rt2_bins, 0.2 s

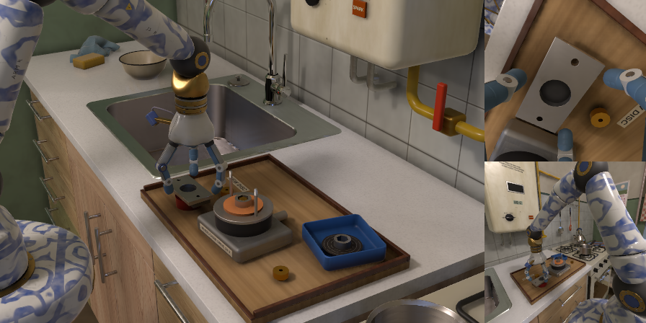R 433 170 63, -3 -1 -100, 94 35 -4, 86, tips 0 -51 147, 44 25 147, -44 25 147. Base. Camera 308 -961 660, 17 88 -44, 98 -20 -2

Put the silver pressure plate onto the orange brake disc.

0 128 128 124 128 128 128 101 128 128 128 128 128 128 128 128 128 128 128 128
